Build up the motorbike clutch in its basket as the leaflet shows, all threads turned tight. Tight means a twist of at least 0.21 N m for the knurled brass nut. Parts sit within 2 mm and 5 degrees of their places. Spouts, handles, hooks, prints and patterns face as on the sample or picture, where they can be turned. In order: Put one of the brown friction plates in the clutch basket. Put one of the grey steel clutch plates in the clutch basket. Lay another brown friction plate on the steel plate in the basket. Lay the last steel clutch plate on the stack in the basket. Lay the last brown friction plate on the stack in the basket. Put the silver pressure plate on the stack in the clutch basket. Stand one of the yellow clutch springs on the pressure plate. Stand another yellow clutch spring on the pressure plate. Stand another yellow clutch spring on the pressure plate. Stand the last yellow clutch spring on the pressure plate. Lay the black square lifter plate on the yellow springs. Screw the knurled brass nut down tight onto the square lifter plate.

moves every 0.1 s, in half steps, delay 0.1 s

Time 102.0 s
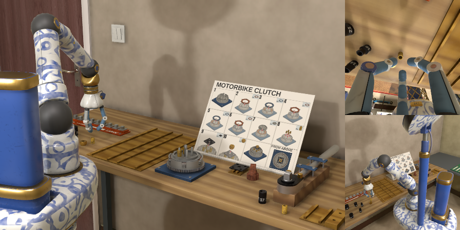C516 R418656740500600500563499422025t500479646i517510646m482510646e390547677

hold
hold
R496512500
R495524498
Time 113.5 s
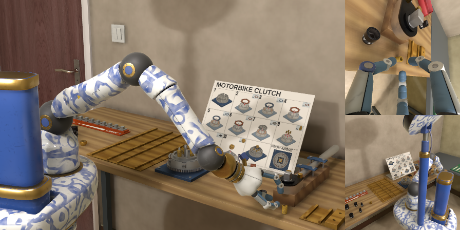C516 R576659582577559524554460426030t500477647i520511646m480511647e473567598

R501504502
R508510503
R519518505
R524522505
R522520506499500498500
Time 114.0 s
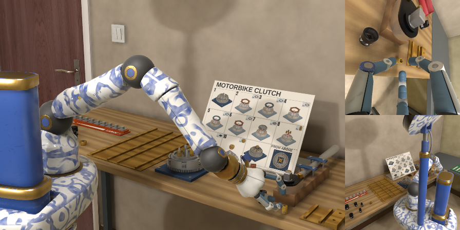C516 R579661583577559525554460426030t500477647i520511646m480511647e475570598

R515516504
R511514504
R508510503
R503506501
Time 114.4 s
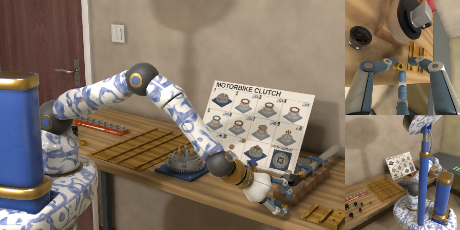C516 R584665584577559525554460426030t500477647i520511646m480511647e478575598

hold
hold
Rt500503500i498499500m502499500
Rt500505500i496498500m504498500
Rt500505500m504498500
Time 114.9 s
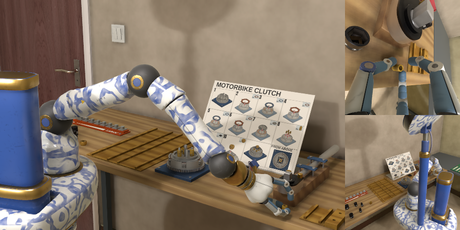C516 R585665585577558524554459426026t500479647i519510646m482511647e478575598

Rt500505500i496498500m504498500
Rt500505500i496498500m504497500
Ri496498500m504498500
Rt500502499i498499499m503498498
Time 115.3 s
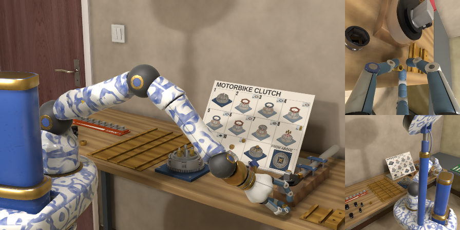C516 R585665585577558524554459426017t500484647i515508646m485509647e478575598

Rt500502498i498499498m504497497
Rt500504498i497498498m505496497
hold
Ri498499500m503496499
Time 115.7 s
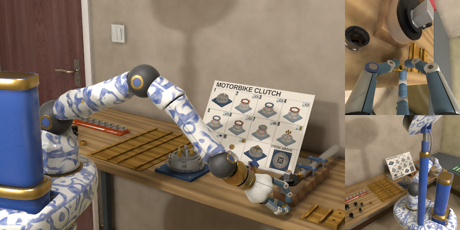C516 R585665585577558524554459426013t500485646i511506645m487509646e478575598

hold
hold
hold
hold
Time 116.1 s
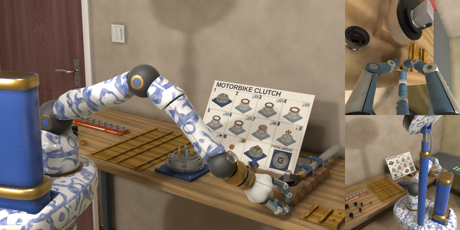C516 R585665585577558524554459426012t500485646i510506645m487509647e478575598

hold
hold
Rm504495498
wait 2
R495488498
R494472501500498500500
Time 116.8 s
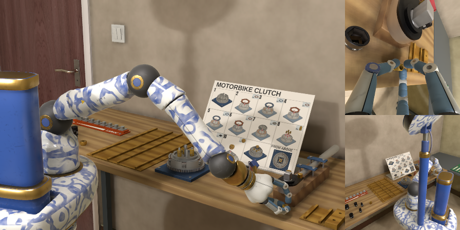C516 R585664584577558524554459426012t500485646i510506645m487509647e478575598

R488452507499492503500
R478434519498484505500
R460430537498480505500m503494498
R445436553498480505500
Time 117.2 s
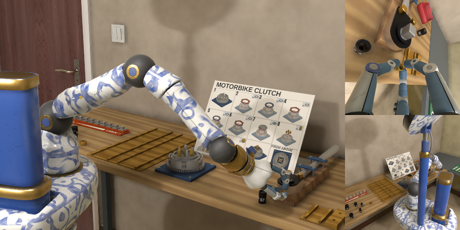C516 R581653588574561530561460431012t500485646i510506645m487509647e475569601

R439444564498480505500
R434450568500478504500
R430462570500476504500
R428474571500476504500
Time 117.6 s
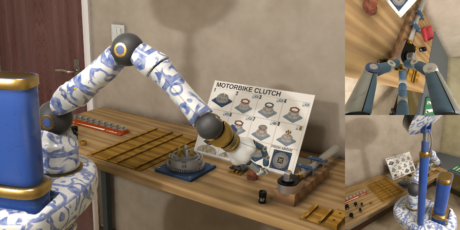C516 R566641604566564541573461444012t500485646i510506645m486508647e463551608

R428484575502478504500
R427494578502478504500
R426500576503476503500
R425502577503476503500
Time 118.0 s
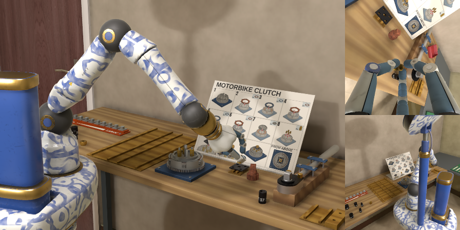C516 R551638621557565551582463456012t500485646i510506645m486508647e455544613

R425502577503478501500
R425502579503478501500
R426502576504478500500
R426502576504476498500
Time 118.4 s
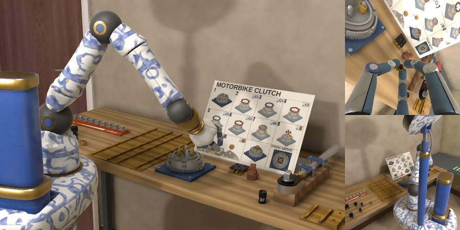C516 R535638638548564560588463469012t500485646i510506645m486508647e448538617

R426502576505476498500
R428502575506478499500
R432504569505480498500
R439504560505484498500
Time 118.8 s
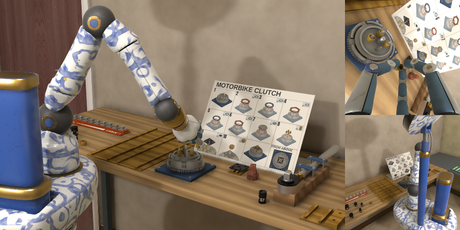C516 R522638653540561568591463480012t500485646i510506645m486508647e444536619

R456506543504488498500
R474506525502492499500
R485504511
R495502502502498499500
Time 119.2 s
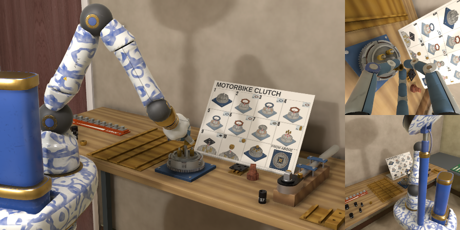C516 R514639662535559573591462486012t500485646i510506645m486508647e442535621

hold
hold
R497500497
hold
hold
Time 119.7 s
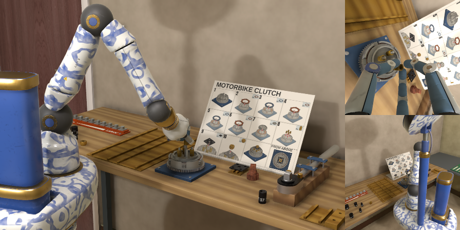C516 R514639662535559573591462487012t500485646i510506645m486508647e442535621

R497500497
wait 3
R499510498
R503520497
R503524497
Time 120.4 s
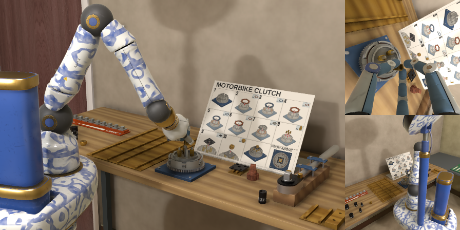C516 R514641662535559573591462487012t500485646i510506645m486508647e444536621

R498526496
R497528497
R497530499
R497528499
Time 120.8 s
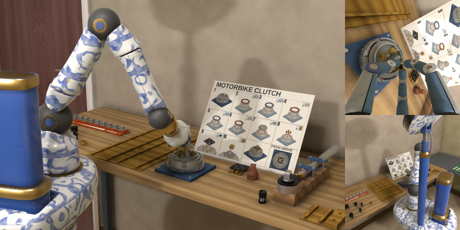C516 R515646661535558573591462487012t500485646i510506645m486508647e448538620

R497522499t500502499m503496498
R497514497t500501500m501499499
Rt500499500m499500500
Ri501501500m499501500
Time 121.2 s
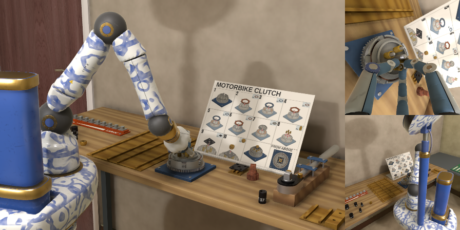C516 R515650662535558573591462487013t500484647i510506645m486508647e452541620

Rt500499499i502501500m498501500
Rt500498500i503502500m497501500
Rt500495500i505503501m495503500
Ri506503501m496502500
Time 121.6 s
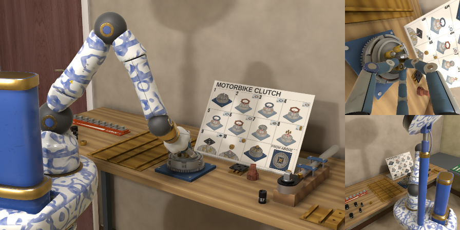C516 R515651661535558573591462487017t500482646i512507645m484509647e452541620

hold
Ri504502501
R497500499
R497494499
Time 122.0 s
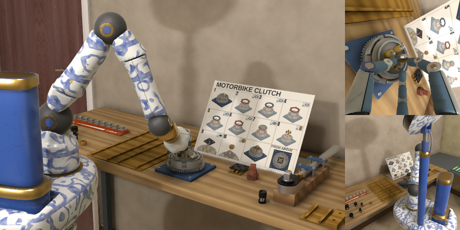C516 R515650661535559573591462487027t500478647i518510646m480511647e452541620

R497490499
R496488500
R496488500m501500499
R497492497
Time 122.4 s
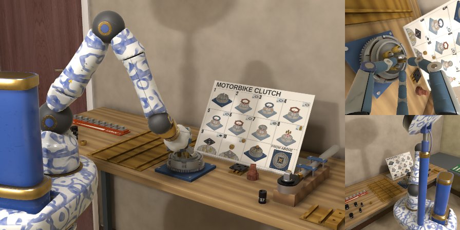C516 R515648662535559573591462487028t500478647i519511646m480511647e450539620

hold
hold
hold
R497494499
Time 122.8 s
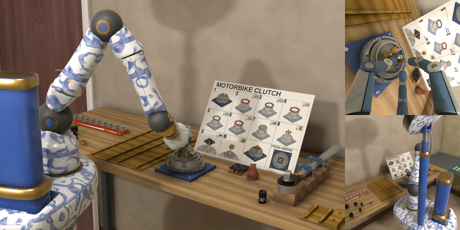C516 R515647661535559573591462487027t500478647i519511646m481511646e449539620

R497486499t500497500i503502500m497501500
R496474500t500491500i508505500m492504500
R496466500t500486500i512507500m488507500
R497470499t500484500i515509500m485509500
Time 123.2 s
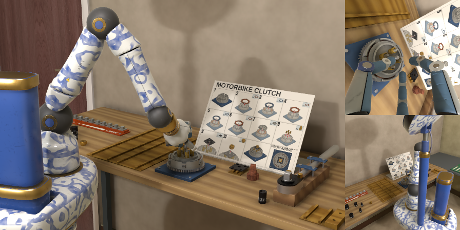C516 R514642662535559573591462487043t500469647i525515646m475515646e445536621

R497480499t500486500i514508500m486508500
R497492499t500491500
hold
hold
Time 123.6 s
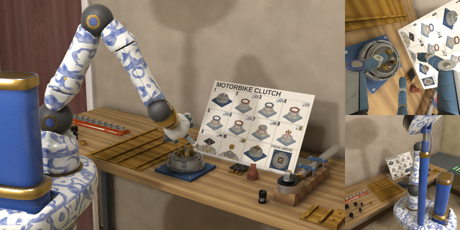C516 R515639662535559573591462487071t500456647i538522646m462522646e442535621

hold
hold
B498495500
B495488500
B493479500
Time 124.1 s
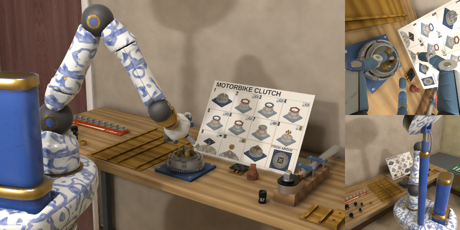C516 R515639661535559573591462487073t500455647i539522646m461522646e443535621

B490472500
B488467499
B487464499
B487463500
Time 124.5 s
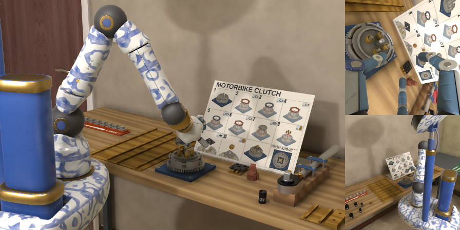C516 R527639653535559573591462486073t500455647i539522646m461523646e453535614

B487464500
B488468499
R497500497 B490473499
B493480500
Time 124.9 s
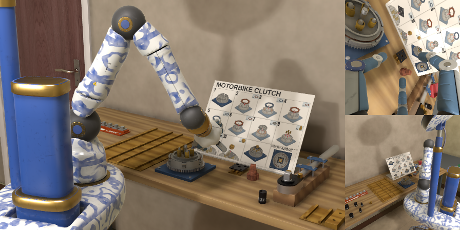C516 R540639643535559573591462486073t500455647i539522646m461523646e467535604

B496489500
hold
hold
hold
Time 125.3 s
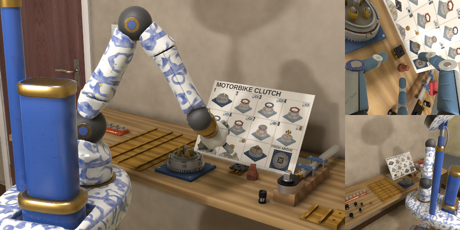C516 R544639641535559573591462486073t500455647i539522646m461523646e472535600

hold
hold
hold
R499500503496498500500
R502502505491496500500
